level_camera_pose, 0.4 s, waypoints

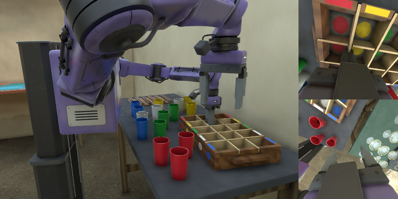R 176 135 513, 0 100 0, 79 0 -61, 75. L 263 333 901, 2 100 1, 16 0 -99, 4. Base. Camera 384, -1 24 97, 100 3 0
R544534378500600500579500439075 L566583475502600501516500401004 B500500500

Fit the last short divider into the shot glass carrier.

L566583475500600500516500401044
